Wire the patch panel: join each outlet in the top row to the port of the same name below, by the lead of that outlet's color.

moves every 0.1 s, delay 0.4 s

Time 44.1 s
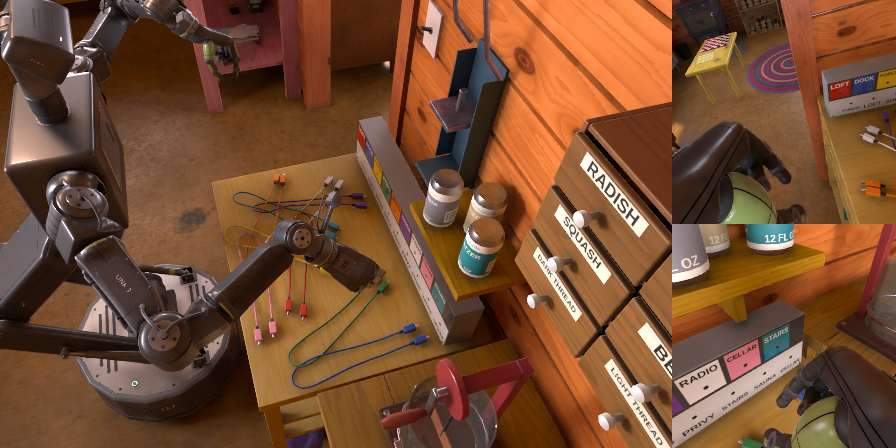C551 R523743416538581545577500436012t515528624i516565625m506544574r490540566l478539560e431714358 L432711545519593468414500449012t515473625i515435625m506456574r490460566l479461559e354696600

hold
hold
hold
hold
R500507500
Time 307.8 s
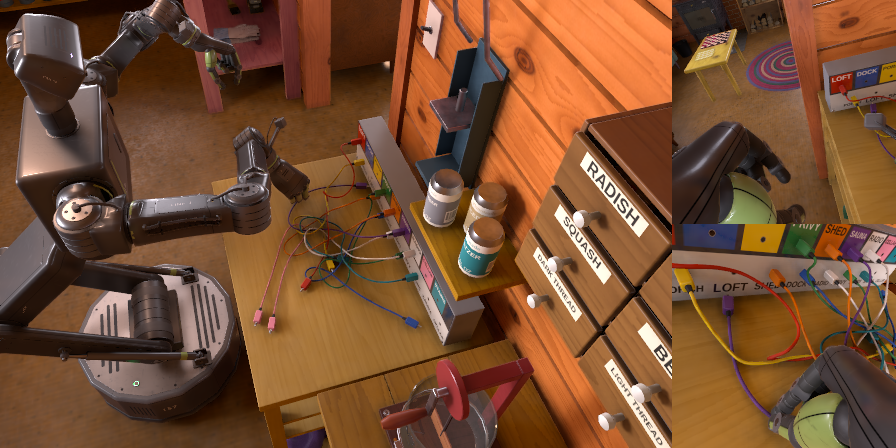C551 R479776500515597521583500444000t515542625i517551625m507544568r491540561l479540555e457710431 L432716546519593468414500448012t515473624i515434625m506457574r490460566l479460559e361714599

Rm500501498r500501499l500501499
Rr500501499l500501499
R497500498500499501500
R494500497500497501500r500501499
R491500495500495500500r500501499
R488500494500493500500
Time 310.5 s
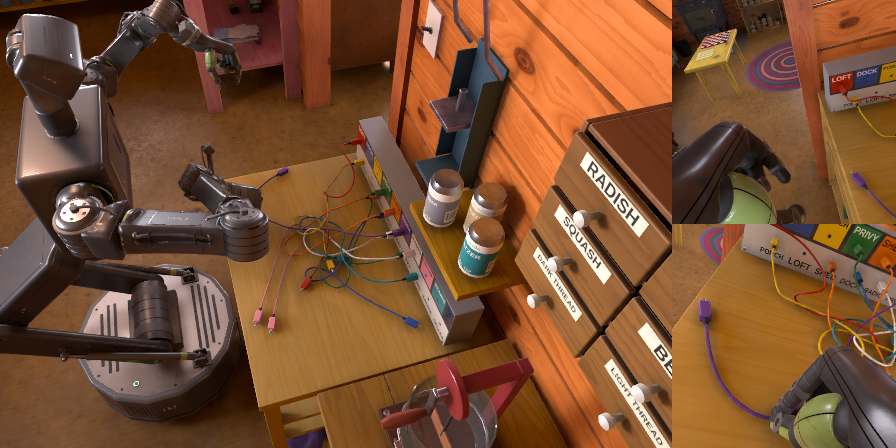C551 R446776487499597526600500505000t514543625i517551626m507545563r490543556l478541551e459706411 L432716546519593468414500448012t515473624i515434625m506457574r490460566l479460559e361714599

R505500485498513500500
R505500483498514500500
R505500484498514500500
R504500487498512500500
R503500490499509500500
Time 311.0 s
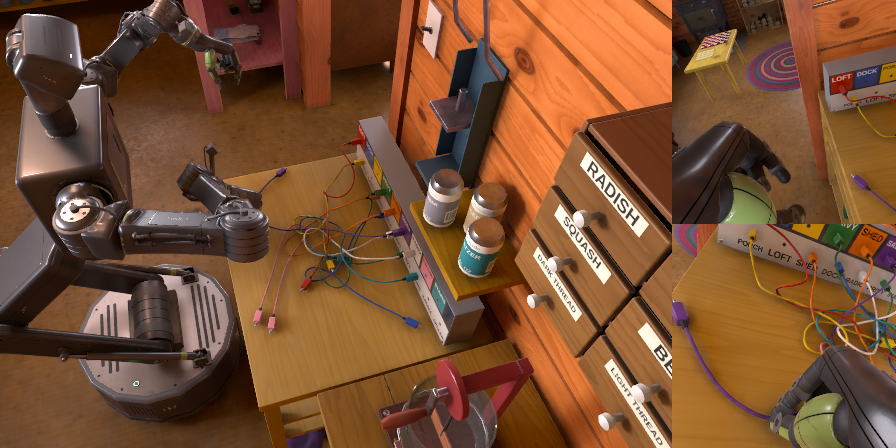C551 R447776483501597524600500493000t514542625i517551625m507545563r490543556l478541551e459707411 L432716546519593468414500448012t515473624i515434625m506457574r490460566l479460559e361714599

R502500492499506500500
R502500494499504500500
R501500496
hold
hold
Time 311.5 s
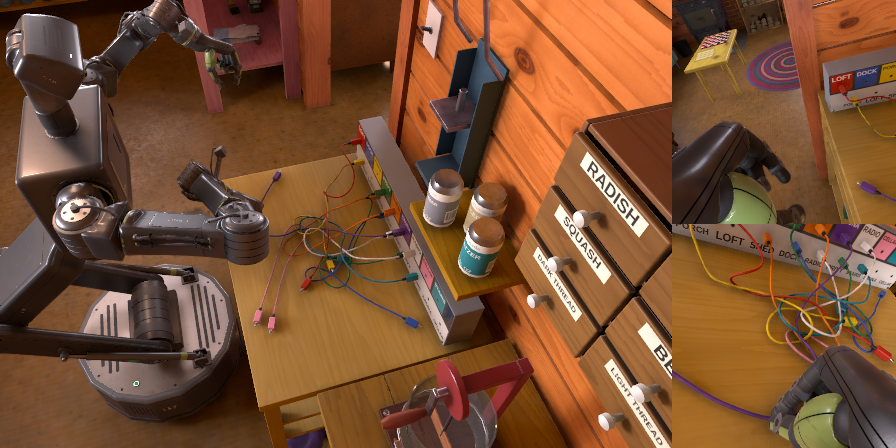C551 R449776476506598521596500472000t514542625i517551625m507545563r490543556l478541551e459708411 L432716546519593468414500448012t515473624i515434625m506457574r490460566l479460559e361714599

hold
Rt503521491i504480491m500500501r500500501l500500501
Rt502507496i502493496m500499505r500499504l501499503
Rt501491499i499509499m500499506r500498508l501498507
Rt500486500i498515500m500498508r500499506l500499504
Rt500485501i497517501m500499507r500500502l500499502
Rt500488501i499509501m500500502r500500502l500500502
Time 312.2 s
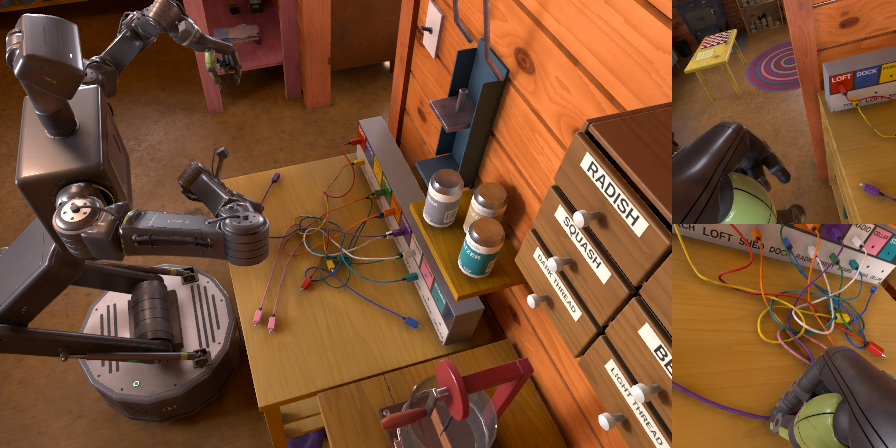C551 R450776474507598520595500468000t514542625i517551625m507545563r490543556l478541551e459709410 L432716546519593468414500448012t515473624i515434625m506457574r490460566l479460559e361714599

Rt500492500m499501502
Rt500494500i500501500r500500502
Rt500497500r500500502l501500501
Rt500502500i500499500r500499501
R500498499t501511498i501491498m500500498r500500499l501500499
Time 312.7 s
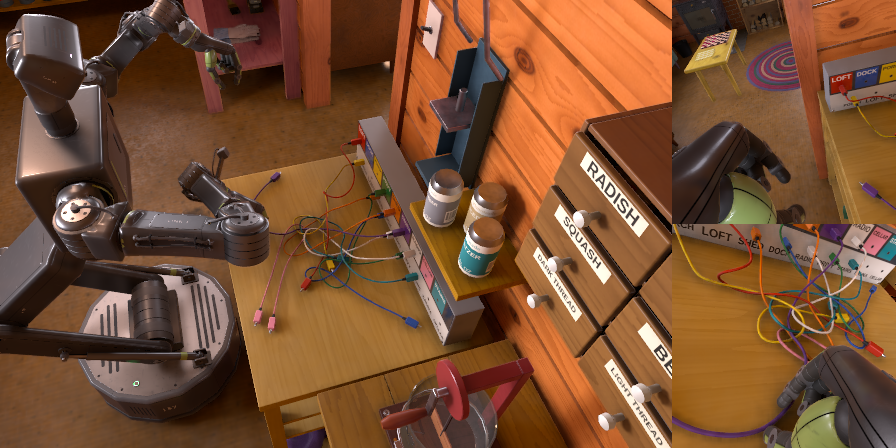C551 R450776474507598520595500468011t515528624i515566625m507543573r490541563l478539557e459709410 L432716546519593468414500448012t515473624i515434625m506457574r490460566l479460559e361714599

R500496499t501516497i502486496m500500497r500500497l500500497
R500493499t501514497i502487496m500500497l501500497
R500489499t499494502i498508502m500500502r500500502l500500502
R499486499t499490503m500500502r500500502l500500502
R499486499i498510503m500500502r500500502
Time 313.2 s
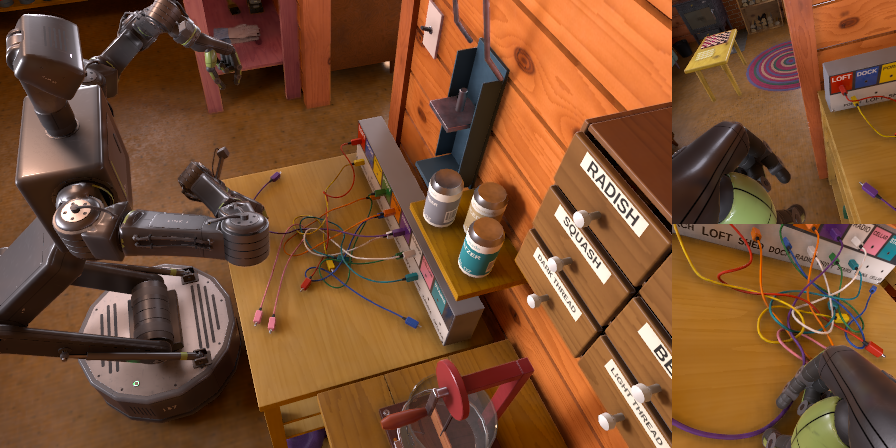C551 R450776474507598520595500468007t516530623i516561624m506544573r490541565l479540558e459708410 L432716546519593468414500448012t515473624i515434625m506457574r490460566l479460559e361714599

R500489499m500500501r500500501l500500501e499490501
R500494499i500501500
hold
hold
hold
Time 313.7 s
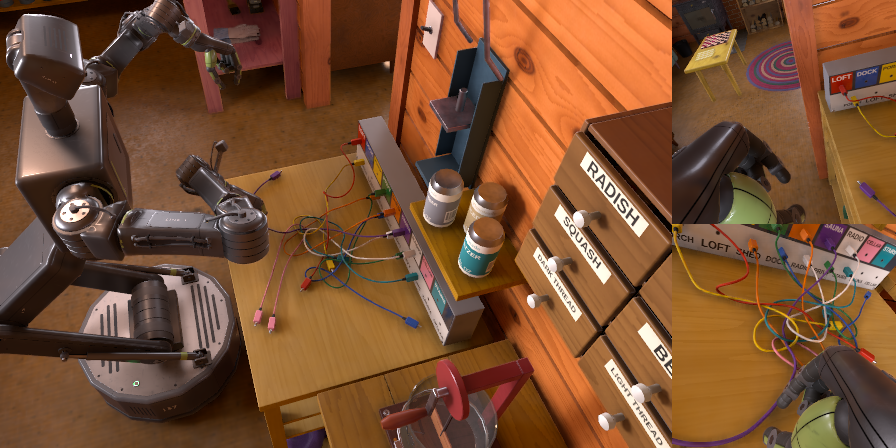C551 R450770474507598520595500468011t515529624i515565625m506544574r490540565l478539558e459705410 L432716546519593468414500448012t515473624i515434625m506457574r490460566l479460559e361714599

R501493496500498500500 L505504497499501499500
R504486493500496500500 L511509494498502499500
R507478490500494500500 L517515491498503499500
R509472486500492500500 L523521489497505498500
R510465482500490500500 L530527487495506497500
R511460479501489500500 L534531485494506497500
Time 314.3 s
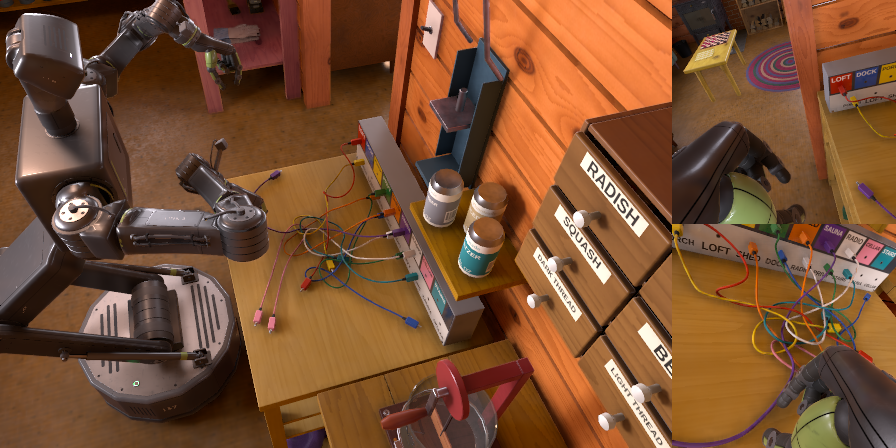C551 R450768474506598520595500469012t515528625i515565625m506544574r490541566l478539559e458702409 L433717546520592467414500449012t515473624i515434625m506457574r490460566l479460559e361714599

R511459477502490499500 L535532484495506497500
R511459476503491499500 L535532485495507497500
R510460475504492500500 L536533485494507497500
R509460474505492500500 L536533486494506497500
R509460472505493500500 L532529487495505497500
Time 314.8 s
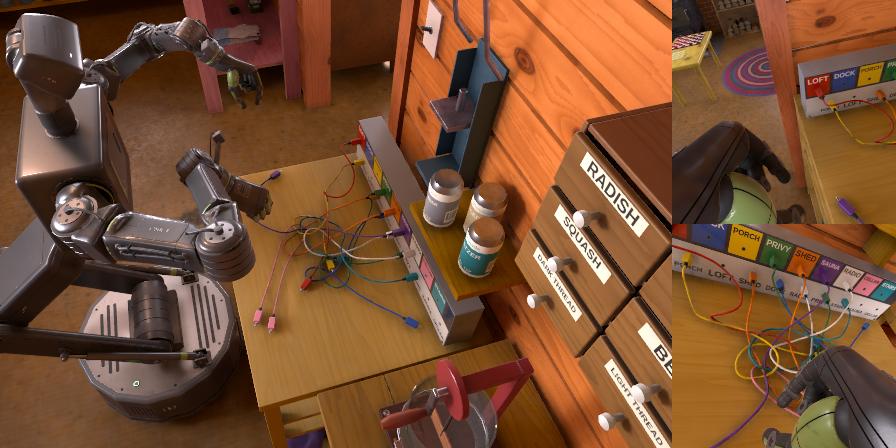C551 R455752466503598521599500484012t515528625i515565625m506544574r490541566l478539559e453692389 L447730540519589458410499457012t515473624i515434625m506457574r490460566l479460559e366723596

R509462472506494500500 L526524489496505497500
R507467475506496500500 L519517492497504498500
R505472479505497500500 L513512495498502499500
R504478484504498500500 L507505498
R502485489503499500500 L502501500499500499500
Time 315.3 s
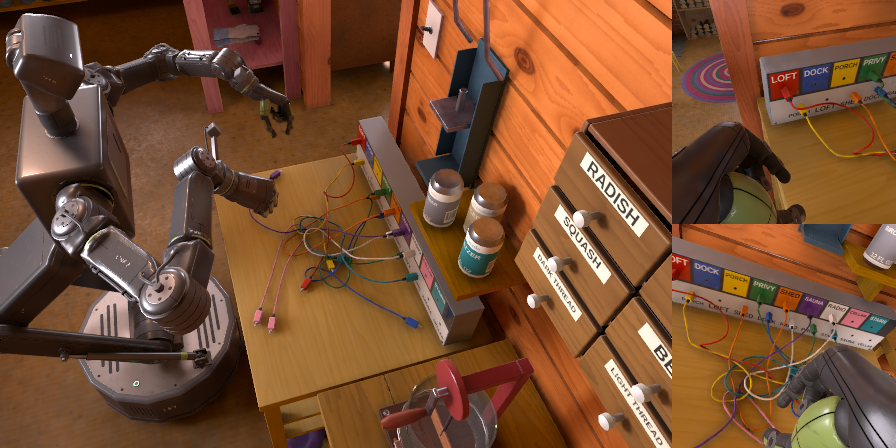C551 R461730453500596529600500499012t515528625i515565625m506544574r490541566l478539559e435690362 L467748532517583447405499469012t515473624i515434625m506457574r490460566l479460559e375736589

R500492494
hold
hold
hold
hold
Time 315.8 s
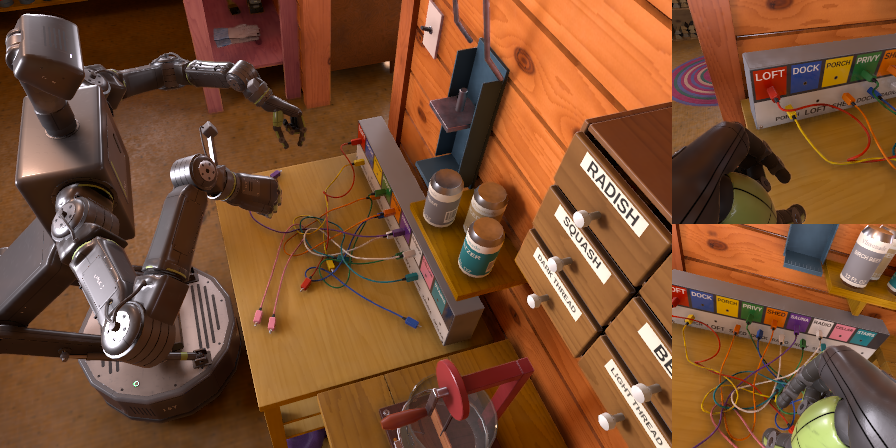C551 R464717442498593537600500505012t515528625i515565625m506544574r490541566l478539559e424694351 L474754529516581444404500473012t515473624i515434625m506457574r490460566l479460559e379740586

R499499501
R499499502 L498499501
hold
L499499501
hold
hold
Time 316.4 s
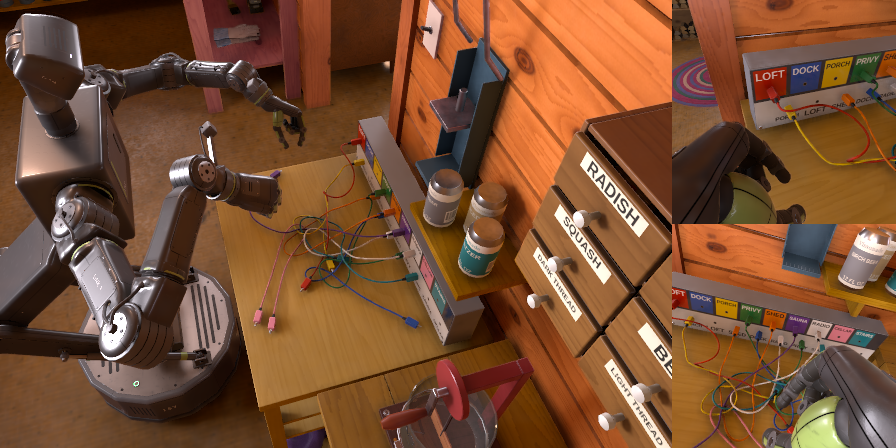C551 R464716442498593537600500505012t515528625i515565625m506544574r490541566l478539559e423694351 L473754529516581443404500473012t515473624i515434625m506457574r490460566l479460559e379740586

hold
B500495500
B500485500
B500474500
B500464500
B500456500
B500449500
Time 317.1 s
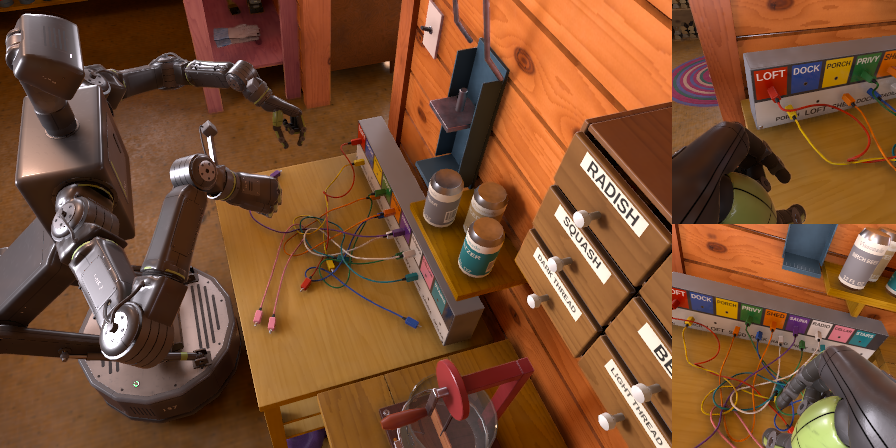C551 R464716442498593537600500505012t515528625i515565625m506544574r490541566l478539559e424694350 L473754529516581443404500473012t515473624i515434625m506457574r490460566l479460559e378740586

B500443501
B500439501
B500437500
B500437500
B499437500
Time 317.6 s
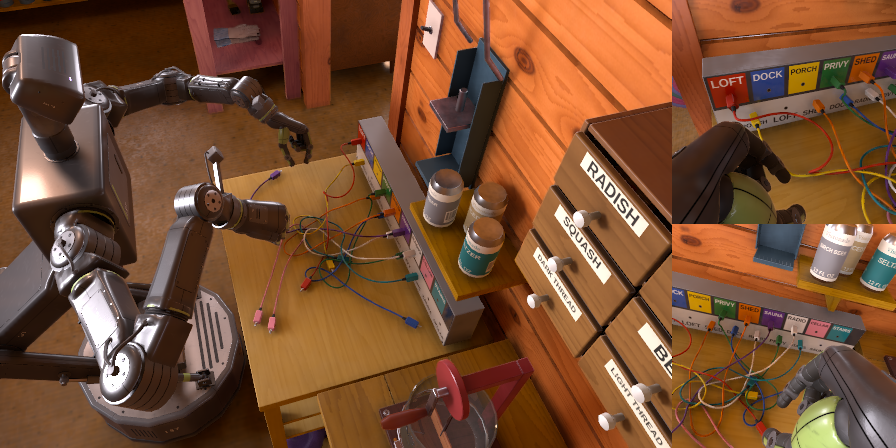C551 R470716422498593537600500505012t515528625i515565625m506544574r490541566l478539559e430694331 L479754509516581443404500473012t515473624i515434625m506457574r490460566l479460559e385740566

B499440500
B500445500
L499499501500500500500 B500451500
B500458501
B500467501
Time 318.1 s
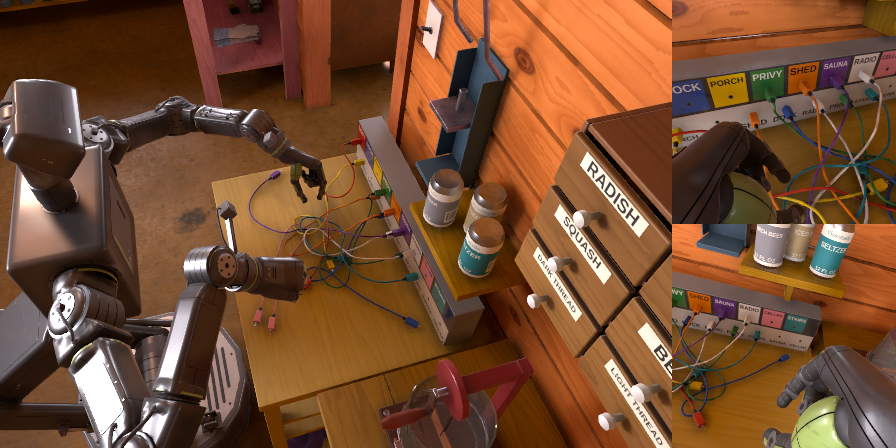C551 R480716389498593537600500505012t515528625i515565625m506544574r490541566l478539559e440694298 L489754477516581443404500473012t515473624i515434625m506457574r490460566l479460559e394740533

B500477500
B500488499
hold
hold
hold
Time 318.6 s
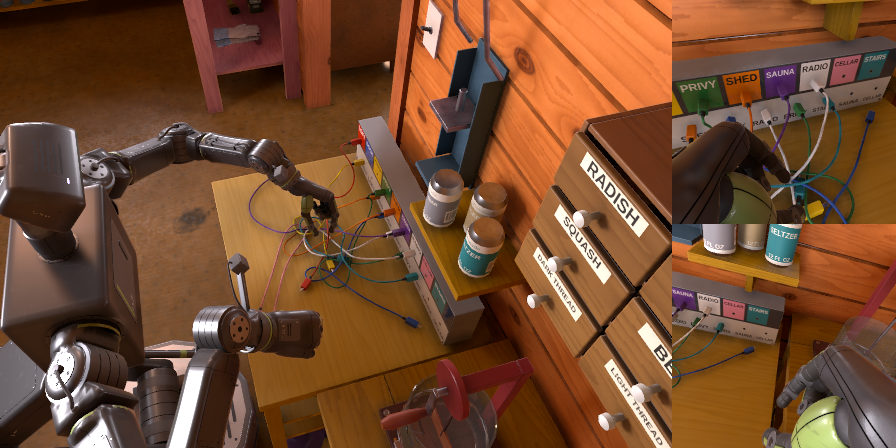C551 R488716364498593538600500505012t515528625i515565625m506544574r490541566l478539559e448694274 L497754452516581444404500473012t515473624i515434625m506457574r490460566l479460559e401740509

hold
hold
L499498499
hold
hold
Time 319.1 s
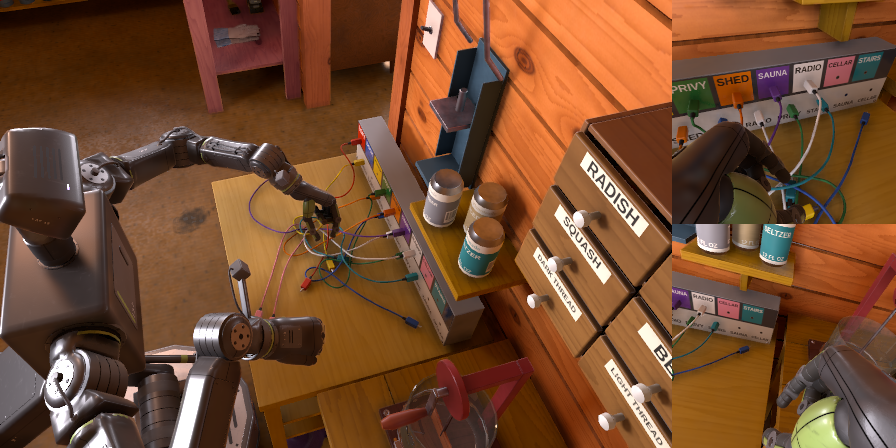C551 R488716363498593537600500505012t515528625i515565625m506544574r490541566l478539559e448694271 L497754450516581443404500473012t515473624i515434625m506457574r490460566l479460559e402740506

hold
hold
L499503500
L498508500
L498514501
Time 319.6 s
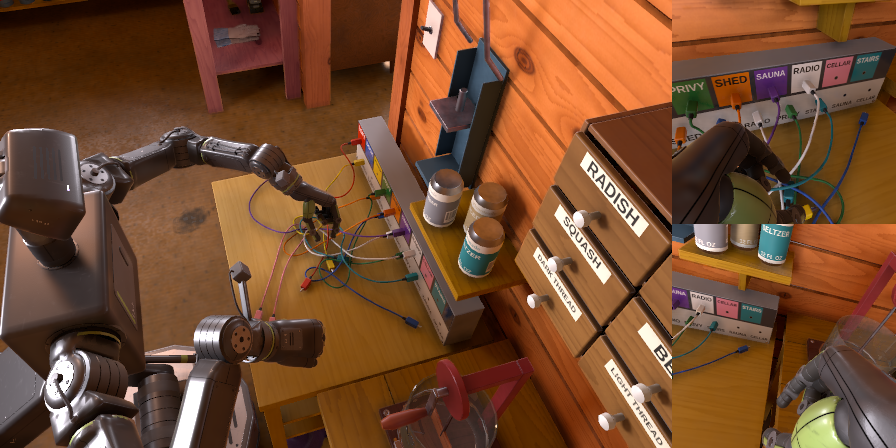C551 R488716362498593537600500505012t515528625i515565625m506544574r490541566l478539559e448694271 L497754450516581444404500473012t515473624i515434625m506457574r490460566l479460559e402740506

L498516502
L498515501
L498510501
L499505500
hold
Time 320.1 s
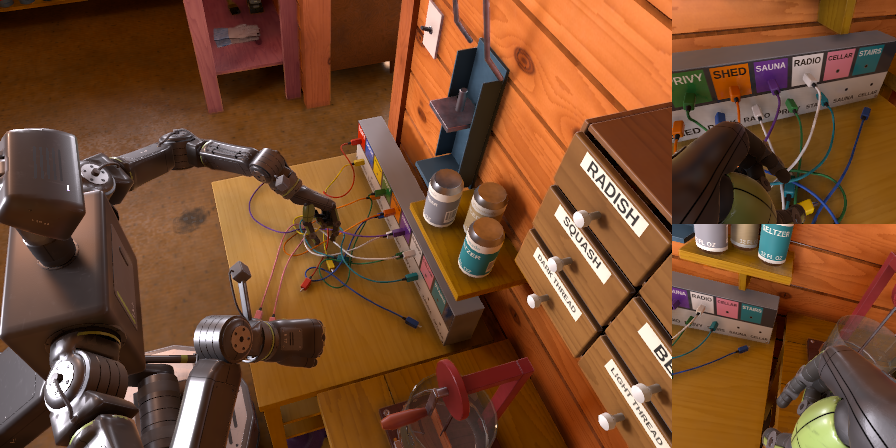C551 R488716362498593537600500505012t515528625i515565625m506544574r490541566l478539559e448694271 L497758450516581444404500473012t515473624i515434625m506457574r490460566l479460559e401741506

hold
hold
L499504500500499500500t500496499i500503499
L499510500500498500500t501486496i502513496m500500498r500499498l500500499
L500514500500497500500t500494499i501504499m500499500r500499500l500501500
L500514500500496500500t501486496i502512496m500500498r500500498l500500498
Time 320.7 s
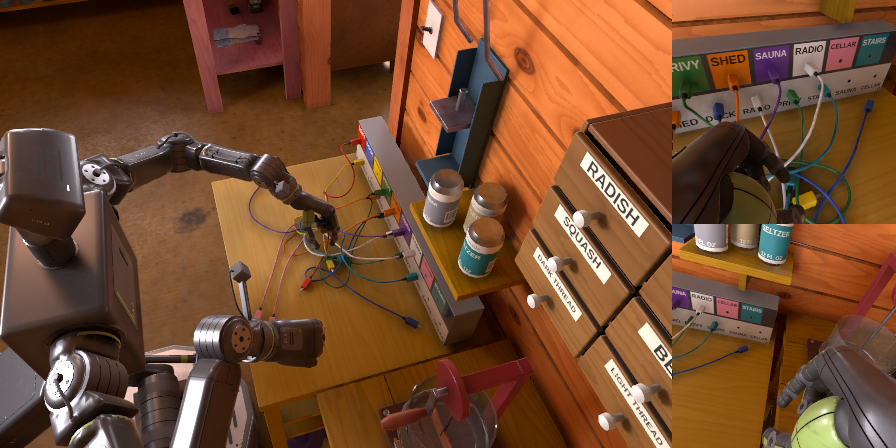C551 R488716362498593537600500505012t515528625i515565625m506544574r490541566l478539559e448694271 L497763450516581444404500473012t515473624i515434625m506457574r490460566l479460559e399743506

L500514498t499507502i499493502m500500501r500500501l500500501
L501513496t500496499i500503500m500500499r500500499l501500500
L502510494t499510503i498491503m500500502r500500502l500500501
L502505492r500500501
L502502491l500500501
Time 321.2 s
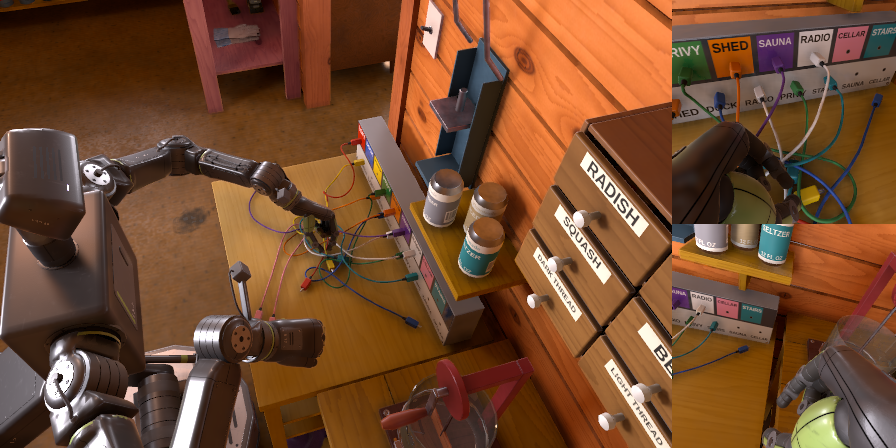C551 R488716362498593537600500505012t515528625i515565625m506544574r490541566l478539559e448694271 L497768450518581444405500469000t516462622i517443623m506456573r490460565l479461559e398746504

L502500491
L501502494
L501505497
L500505500i500498501
L499505500t500502500
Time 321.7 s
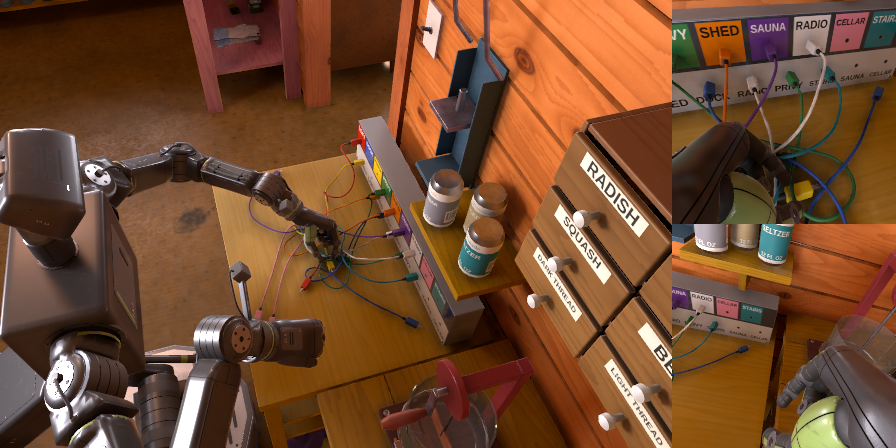C551 R488716362498593537600500505012t515528625i515565625m506544574r490541566l478539559e448694271 L498773446519581445405500468008t515469624i515437625m507456574r490460566l478461559e400749502

L499505500i499496501
hold
L499505500500500501500i499495501
Lt500501500
Lt500504500i498491502
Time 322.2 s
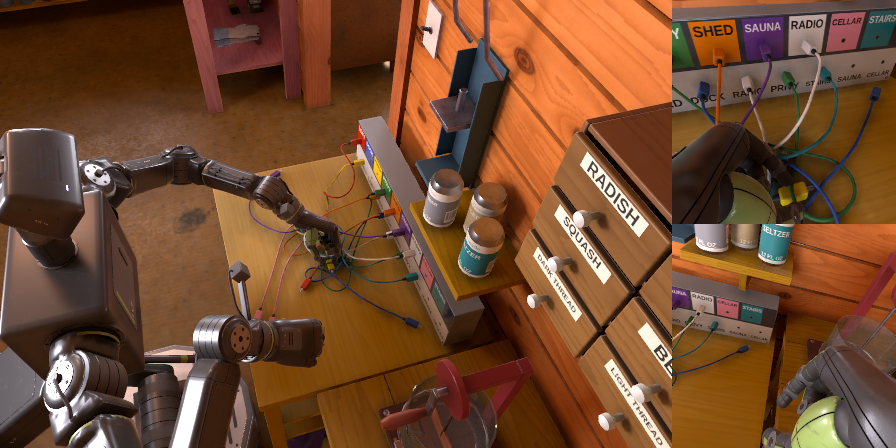C551 R488716362498593537600500505012t515528625i515565625m506544574r490541566l478539559e448694271 L499774445520581444405501468008t515470624i516438625m507456575r490460566l478461560e400750501

L500502499t500505500i498490502
L501500499i498489501
Lt500501500
L501499500t500499500
L500501500i500499500
L499503500t501492498i502509498m500500499l501500499
Lt501482495i503520495m500500497r500500497l501500497
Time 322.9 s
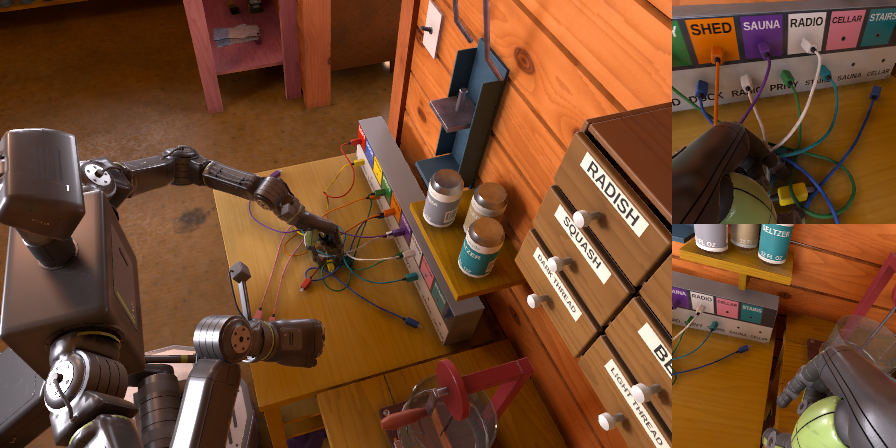C551 R488716362498593537600500505012t515528625i515565625m506544574r490541566l478539559e448694271 L500774445519581444405500468018t515475624i514429626m507456575r490460566l478461560e401750500

Lt502474491i504528490
Lt502482494i503519494m500500497r500500497l501500497
Lt501488496i502512496m500500497r500500497l501500498
Lt501496499i501505499m500500497l500500498
Lt500504502i499497502m500500497r500500497l500500498
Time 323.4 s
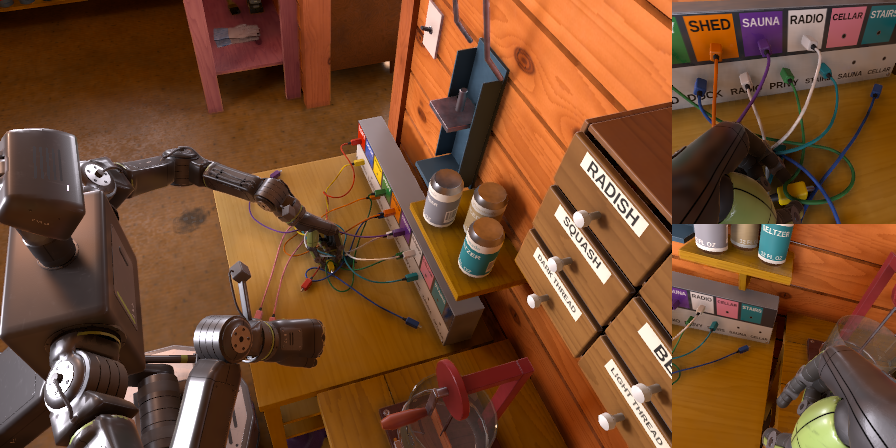C551 R488716362498593537600500505012t515528625i515565625m506544574r490541566l478539559e448694271 L500775445519581444405500468005t515467623i516438624m507456572r490460564l479461558e401751500

Lm500500497l500499498
Lm500500499r500499500l500499500
Li500501500m500500502r500499502l500500502
Lt500498500m500500504r500500503l500501503
Lr500500503
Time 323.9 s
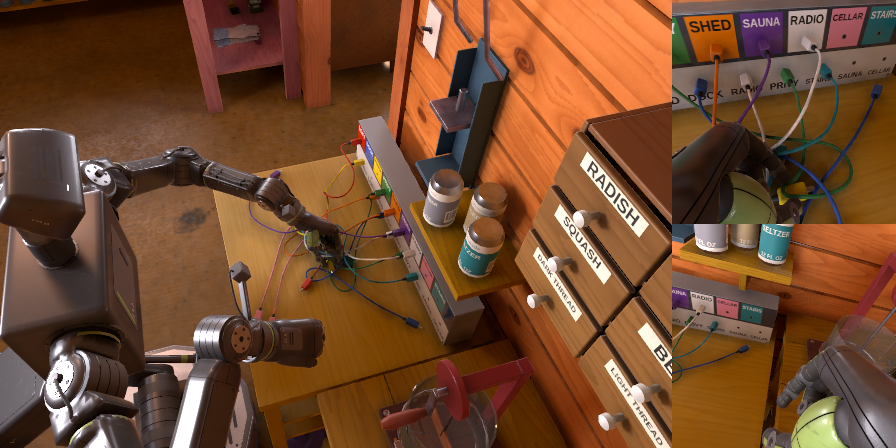C551 R488716362498593537600500505012t515528625i515565625m506544574r490541566l478539559e448694271 L500775445519581444405500468007t516468623i516437625m507456568r490460560l479461554e401751500

L499499501t500495499i500504499m499500503l500500502
L499499502t500491498i501509498m499500500r500499500l500499500
L500499502t501487496i502513496m500500497r500500497l501499498
Lt501487496i502513496
Lm500500497r500500497l501499498
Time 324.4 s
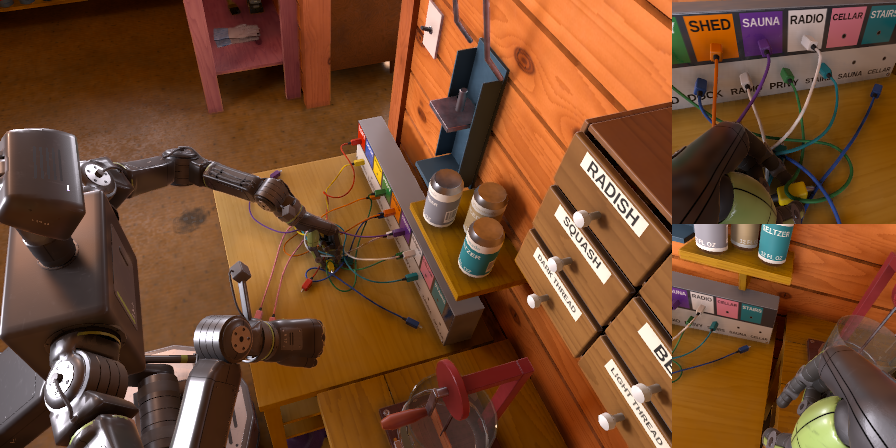C551 R488716362498593537600500505012t515528625i515565625m506544574r490541566l478539559e448694271 L500775445519581444405500468008t516469624i515436626m507457571r490460563l478461557e401751500

Li502512496m500500497r500500497l500500498
Lt500488496m500500497l500500498
Lm500500497r499499497l500500498
L498499501l500499498
L497499502m500499498
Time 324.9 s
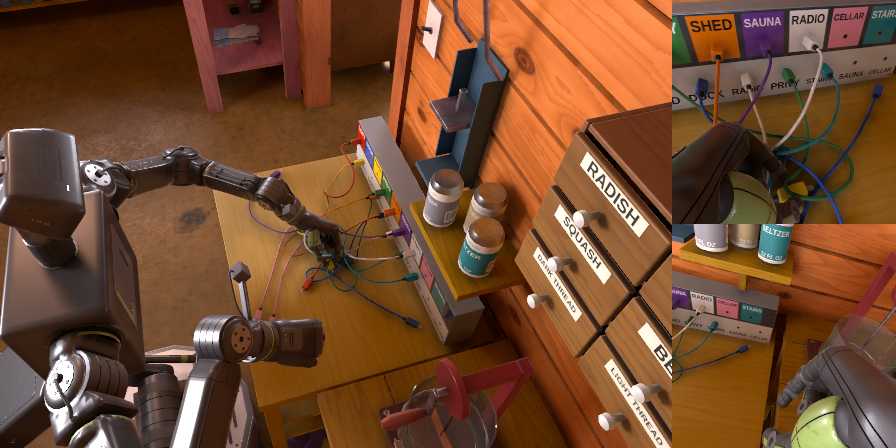C551 R488716362498593537600500505012t515528625i515565625m506544574r490541566l478539559e448694271 L500775445519581444405500468003t517465623i516440625m506456567r490459560l479459554e401751500

L495498503r500499499l500499499
L492497504
L487496504
L481495504
L477492502
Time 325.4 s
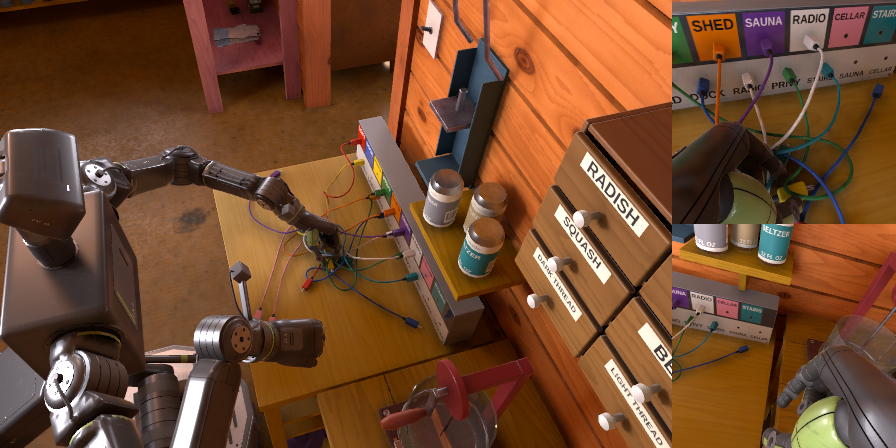C551 R488716362498593537600500505012t515528625i515565625m506544574r490541566l478539559e448694271 L499775446519581444405500468003t517465623i516440625m507456563r490458557l478459552e400750501

L477487500
L481485497e490491509
L487487496
L491489497
L494491498
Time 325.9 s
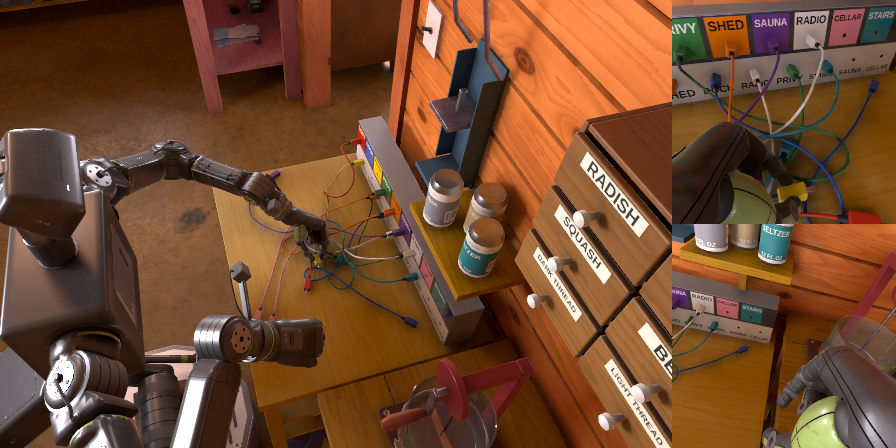C551 R488716362498593537600500505012t515528625i515565625m506544574r490541566l478539559e448694271 L490772447519581445405500468002t516465623i516440625m507455563r490458556l478458551e394749504

L496493499
hold
L499498500
hold
hold
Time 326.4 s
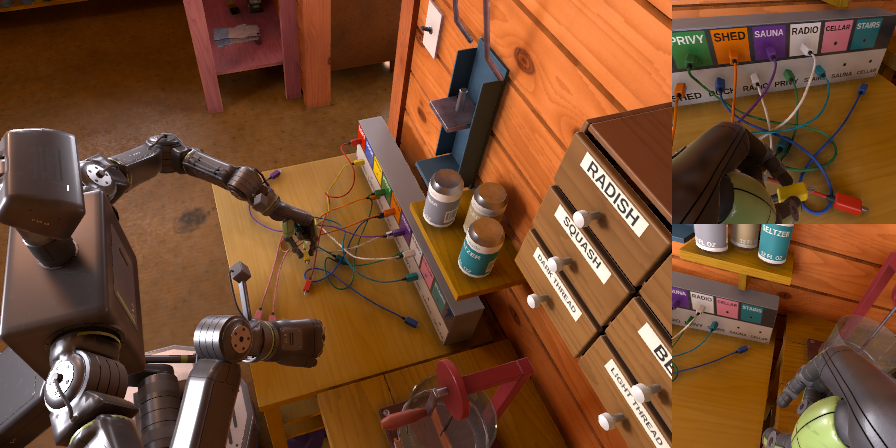C551 R488716362498593537600500505012t515528625i515565625m506544574r490541566l478539559e448694271 L485767446519581444405500468002t515465623i516440625m507455563r490458556l478458551e390746507

L498498500
L494495500502500501500t502481493i503519492
L487492499504499503500t503475490i505526489r500499500
L480488499507499505500t503475489i505526488
L474485500509499507500t503475489
L468481501510499509500i505526488
L463479502512500511500
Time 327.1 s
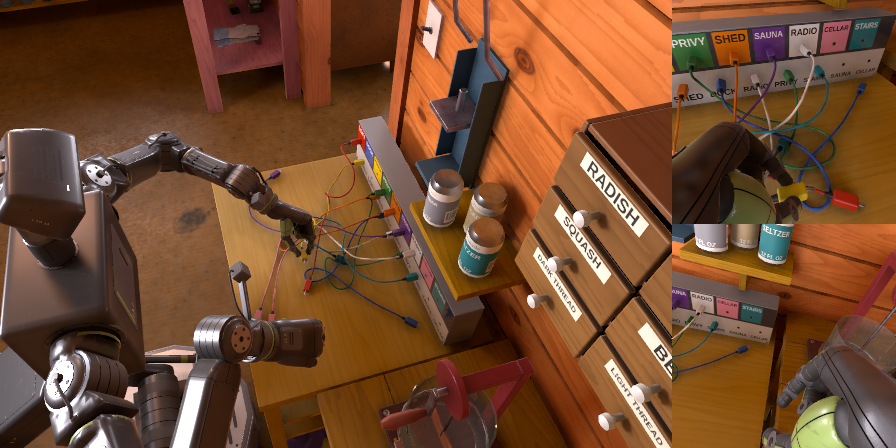C551 R488716362498593537600500505012t515528625i515565625m506544574r490541566l478539559e448694271 L483765446518582446405500468002t515464623i516440625m507455563r490458556l478458551e390745508

L462478504512500511500
L462478507511500511500
L463479513510500511500
L465481518508501511500
L472484527504500509500
